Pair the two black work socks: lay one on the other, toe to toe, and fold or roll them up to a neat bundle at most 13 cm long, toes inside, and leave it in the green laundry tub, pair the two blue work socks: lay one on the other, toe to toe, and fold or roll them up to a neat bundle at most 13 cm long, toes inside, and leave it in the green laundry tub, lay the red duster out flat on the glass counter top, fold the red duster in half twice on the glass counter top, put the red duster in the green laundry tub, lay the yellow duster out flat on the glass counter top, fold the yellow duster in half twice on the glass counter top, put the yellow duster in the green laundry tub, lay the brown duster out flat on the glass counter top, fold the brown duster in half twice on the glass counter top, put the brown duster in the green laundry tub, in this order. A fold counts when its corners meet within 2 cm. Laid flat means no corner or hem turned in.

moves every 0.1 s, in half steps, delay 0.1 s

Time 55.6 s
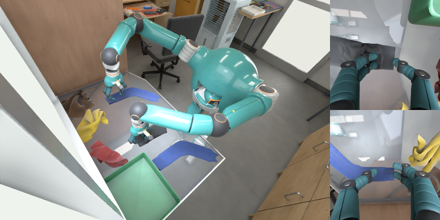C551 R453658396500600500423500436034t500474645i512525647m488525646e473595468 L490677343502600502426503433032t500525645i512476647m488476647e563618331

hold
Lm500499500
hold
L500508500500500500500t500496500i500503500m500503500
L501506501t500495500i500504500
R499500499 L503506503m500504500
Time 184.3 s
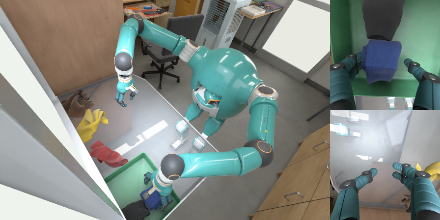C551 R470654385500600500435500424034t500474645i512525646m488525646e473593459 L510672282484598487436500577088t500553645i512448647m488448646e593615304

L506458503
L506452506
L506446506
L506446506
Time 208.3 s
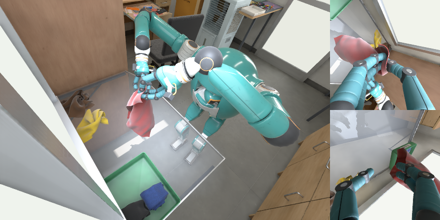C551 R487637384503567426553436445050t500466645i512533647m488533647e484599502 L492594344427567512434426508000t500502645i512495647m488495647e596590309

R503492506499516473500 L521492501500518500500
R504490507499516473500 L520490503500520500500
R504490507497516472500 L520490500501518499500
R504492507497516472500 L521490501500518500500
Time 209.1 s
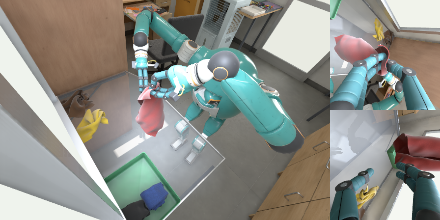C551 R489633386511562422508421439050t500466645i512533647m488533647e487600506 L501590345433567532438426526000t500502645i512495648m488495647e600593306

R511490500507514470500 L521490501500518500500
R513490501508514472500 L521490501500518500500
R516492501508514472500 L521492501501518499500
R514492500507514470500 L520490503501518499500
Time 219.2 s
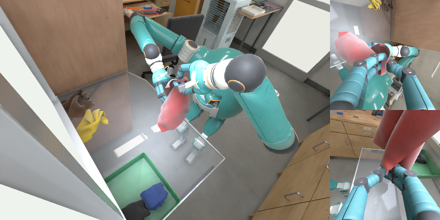C551 R521628365542553426423478440000t500498646i512505647m488504646e475597480 L520582347461567563462426555000t500501645i512495647m488495647e598595306

hold
hold
hold
hold
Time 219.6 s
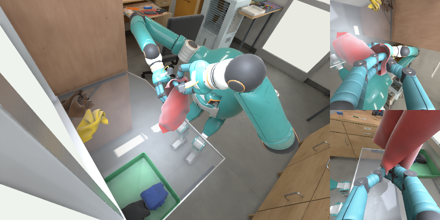C551 R521628365542553426423478440000t500498646i512505647m488504646e475597480 L520582347461567563462426555000t500501645i512495647m488495647e598595306

hold
hold
hold
hold
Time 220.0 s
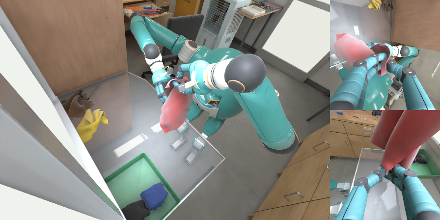C551 R521628365542553426423478440000t500498646i512505647m488504646e475597480 L520582347461567563462426555000t500501645i512495647m488495647e598595306

hold
hold
hold
hold
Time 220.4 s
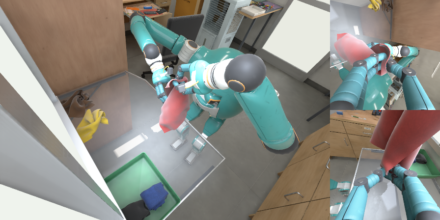C551 R521628365542553426423478440000t500498646i512505647m488504646e475597480 L520582347461567563462426555000t500501645i512495647m488495647e598595306

hold
hold
hold
hold
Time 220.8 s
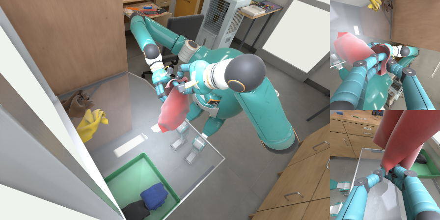C551 R521628365542553426423478440000t500498646i512505647m488504646e475597480 L520582347461567563462426555000t500501645i512495647m488495647e598595306

hold
R500500506503500500500 L504502501500504503500
R499498513507500501500 L508506503497506506500
R496496518510500501500 L513510504496508507500
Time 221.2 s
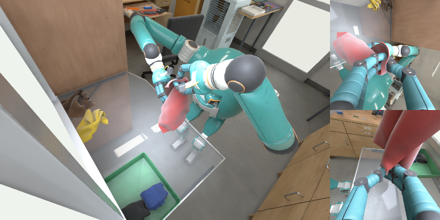C551 R521628367542555428423479440000t500498646i512505647m488504646e475597480 L521583348461567563464425556000t500501645i512495647m488495647e598595306

R496496521510498501500 L514512506494510509500
R496496524511498500500 L516514507493512510500
R494496525511500500500 L518514507493512510500
R492494528513500501500e510488516 L521518507493514513500
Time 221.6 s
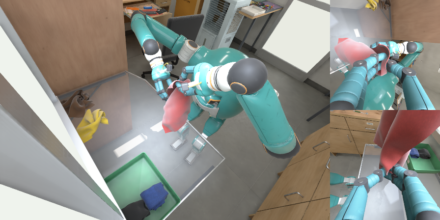C551 R520627371542560432424483438000t500498646i512505647m488504646e476596482 L524585349461567563473426562000t500501645i512495647m488495647e600597304

R492494531516498501500 L523520508493516513500
R490490533516498501500 L524524507493516513500
R489488534516498501500 L525524508492516514500
R490486535518498501500 L527528510492516514500
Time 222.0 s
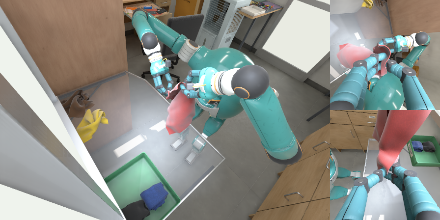C551 R518626378542567439424489436000t500498646i512505647m488504646e478595486 L529590351461567564487428568000t500501645i512495647m488495647e604602301

R490484535518498501500 L527530510492518514500
R490484533518498501500 L525532511492518514500
R489484531518500501500 L527534513490518516500
R490480530517500503500 L526534514490518516500
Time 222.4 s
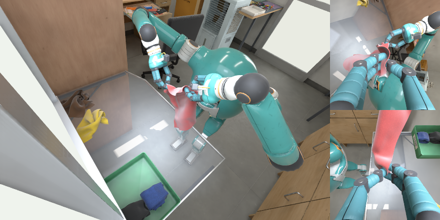C551 R516623386542575449425497434000t500498646i512506647m488504646e479594488 L535596353462567564504432573000t500501645i512495647m488495647e608608299

R493480530517498503500 L524534515492518514500
R494480528518498501500 L523536517492516514500
R494482525518498501500 L521534518492516514500
R494482523516498501500 L518532518493516513500
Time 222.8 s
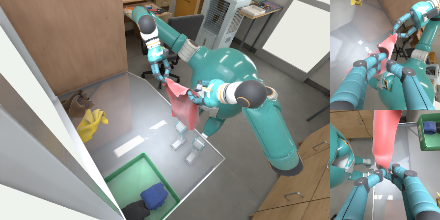C551 R514619393541581459426504433000t500498646i512506647m488503646e479592487 L540604357462567564520439576000t500501645i512495647m488495647e613614297

R496482521514498503500 L516530518493516513500
R499484518514500503500 L516528518493514513500
R500486517514500500500 L514524517494514511500
R500490514511498500500 L511522517494512511500
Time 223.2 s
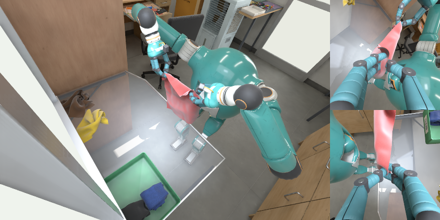C551 R513615398541586470426511434000t500498645i512506647m488503646e479590485 L544611361463567565536446576000t500501645i512495647m488495647e615620295

R500492511510498501500 L509518514494510509500
R500492511510500501500 L507516513496510507500
R501494510508500500500 L507512510496508507500
L503508506
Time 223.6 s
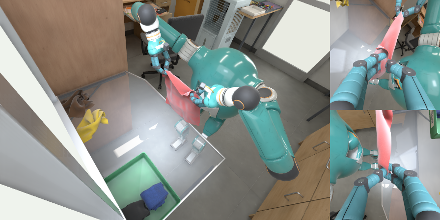C551 R513613400540588475426515434000t500498645i512506647m488503646e479589483 L545614364463567565544451575000t500501645i512495647m488495647e616622295

L501502501
R500500500501500501500
hold
R500500500500500500500
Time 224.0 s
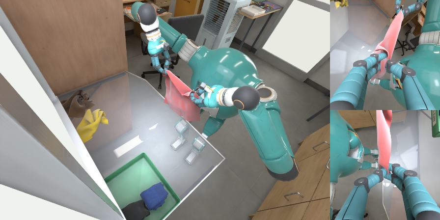C551 R514613401540589477427516434000t500498645i512506647m488503646e479589483 L545614364463567565545452575000t500501645i512495647m488495647e616623295

hold
hold
hold
hold
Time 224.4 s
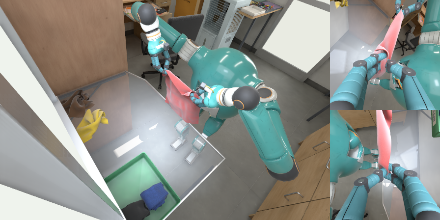C551 R514613401540588476427516434000t500498645i512506647m488503646e479589483 L546614364463567565545452575000t500501645i512495647m488495647e616623295

hold
hold
hold
hold
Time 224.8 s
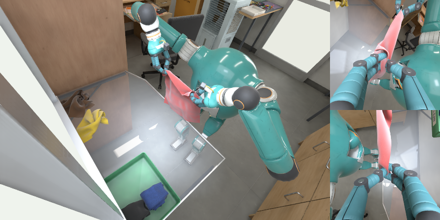C551 R514613401540588476427516434000t500498645i512506647m488503646e479589483 L546614364463567565545452575000t500501645i512495647m488495647e616623295

hold
hold
hold
hold
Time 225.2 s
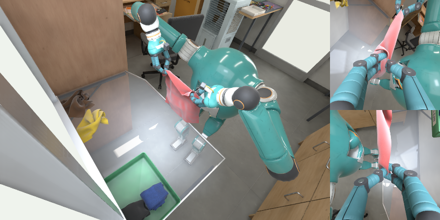C551 R514613401540588476427516434000t500498645i512506647m488503646e479589483 L546614364463567565545452575000t500501645i512495647m488495647e616623295

hold
hold
hold
hold
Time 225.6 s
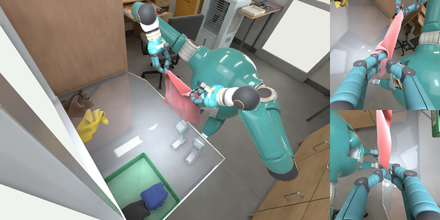C551 R514613401540588476427516434000t500498645i512506647m488503646e479589483 L546614364463567565545452575000t500501645i512495647m488495647e616623295

hold
hold
hold
hold
R511504511507498499500 L510506513500504492500e501492499
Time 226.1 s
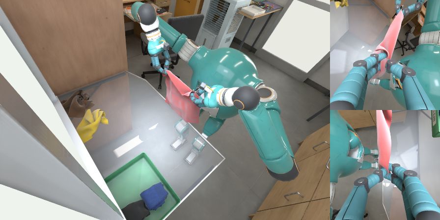C551 R514613401540588476427516434000t500498645i512506647m488503646e479589483 L546614364463567565545452575000t500501645i512495647m488495647e616623295

R526510523516496496500 L521512524501506484500e493490501
R531514528518496496500 L527514530501508482500
R530516530520496497500e501492496 L527514530501508482500
R528514528518496496500 L526512528501508482500
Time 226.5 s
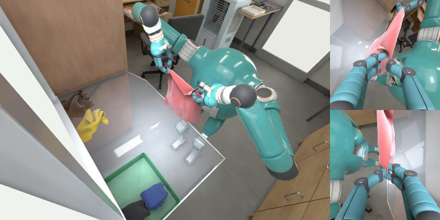C551 R518615405543589485428523434000t500498645i512506647m488503646e479589482 L549617368472569566543447573000t500501645i512495648m488495647e615622296

R530514527518494496500 L527514527501508482500
R527518524520494494500 L526520525501508479500
R524522521518496496500 L520524523501508482500
R517532517514498497500 L516532518501504484500
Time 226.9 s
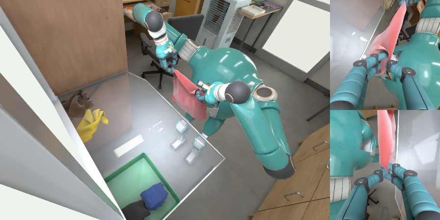C551 R525619412546589501432536436000t500499645i512506648m488503646e478588480 L556621375487572569539440570000t500501645i512495648m488495647e611622297

R511540511508498497500 L513538513500500489500
R507544507506498497500 L507544507500498492500
R504548504506498500500 L504550504500498492500
R503550503506498500500 L504552504501498490500
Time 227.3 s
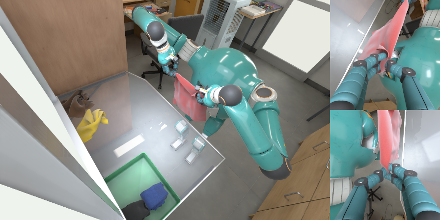C551 R527627414548588507434541438000t500499645i512506648m488503646e477589479 L558628378493572569534437570000t500501645i512495648m488495646e611625296

R503550500506498497500 L503550503501498490500
R499550499506498497500e494508492 L500548500500498492500
R493546496506500500500 L496546496500498492500
R486540489504500501500 L487542490499494493500
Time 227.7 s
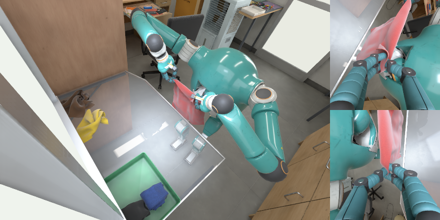C551 R527637414549587512435545439000t500499645i512506648m488503646e476592478 L559639378497572569529434570000t500501645i512495648m488496646e613632296

R479536482 L480536483499492496500
R472530475 L473530479499492496500
R467528473 L469528475499492496500
R466528472501500501500 L469526475499492496500
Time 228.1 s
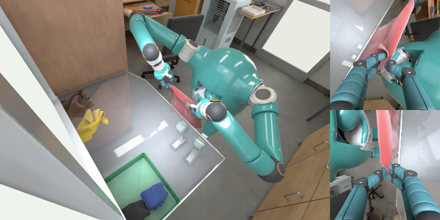C551 R523645410548587513435546439000t500499645i512506648m488503646e474594474 L555647375497572569523434571000t500501645i512495648m488496646e614636297

R465528470 L469526475499492496500
R465528470 L467526476497494494500e494504500
R466528472501498501500 L466528475497492494500m500517491e490502501
R466526472e496506470 L466526475497492497500e492504503
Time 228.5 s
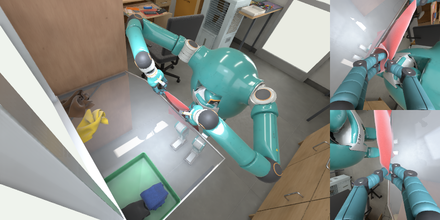C551 R515652403548587514435546440000t500499645i512506648m488503646e472598467 L547654369496574568516434573000t500501645i512495648m488496646e612638297

R466526472501500501500e496506473 L467526473497492497500
R465524470501502501500e496508473 L467524473497490494500
R466526472e496512470 L467524476497488494500
R465524470501500501500 L467522476496488496500
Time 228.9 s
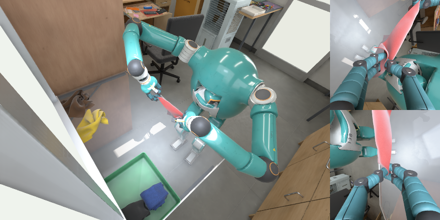C551 R508657398548587516435547440000t500499645i512506648m488503646e471599462 L541659363494575566509434575000t500501645i512495648m488496646e610639298

R466524472503500503500 L469522475497488494500
R466522472503502503500 L469520475497486494500
R466524472t500522486 L466520475496486496500
R465524470503500500500 L467520476496488496500
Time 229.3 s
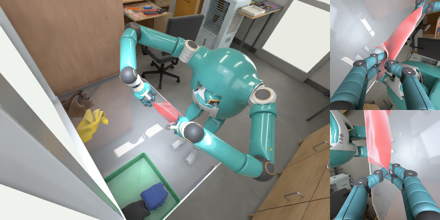C551 R500662392547587517434547442000t500499645i512506648m488503646e471602455 L534664358491576564500436577000t500501645i512494648m488496646e608640299

R463522472504500501500 L467520476497488494500
R467522473503502503500 L469520475497488494500
R470520473 L470520476496488496500
R470518476501500501500e503506469 L473516479497488497500
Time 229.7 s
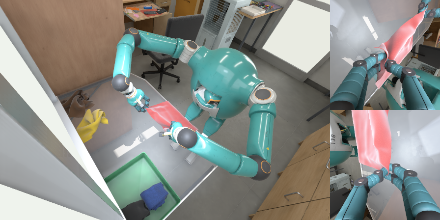C551 R492668385547587518433548443000t500499645i512506648m488503646e470607447 L526669352489578561489438578000t500500645i512494648m488496646e604640300

R473514479 L476512482497488497500
R477512480501500501500 L477510483497488497500
R479512482 L479510485499488496500
R479510482501500501500 L480508483499490496500
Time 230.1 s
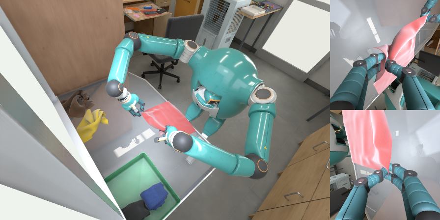C551 R486671380546586519433549444000t500499645i512506648m488503646e471608441 L521671348485580559481440578000t500500645i512494648m488496646e601640301

R477510480 L479508482497490497500
R477510480501500501500 L477508483497490497500
R479510482 L479510485499488496500
R479510482 L480510486499488496500
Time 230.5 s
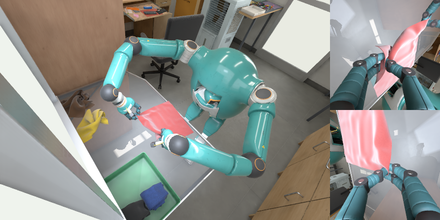C551 R482672377546586520433549444000t500499645i512506648m488503646e472610436 L517673344484581557475441577000t500500645i512494648m488496646e599639302

R480510483501500501500 L482508485499490496500
R487506490 L489504489
L496502496
hold
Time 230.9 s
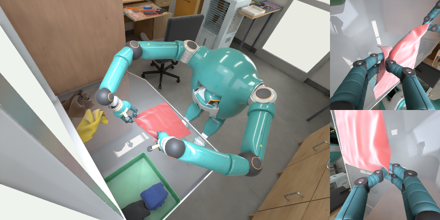C551 R478674373546586521433549445000t500499645i512506648m488503646e473613431 L513675341482582555468442575000t500500645i512494648m488496646e597639303

hold
hold
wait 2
R493498504 L496498501500498500500
R486498509499498501500 L490496504
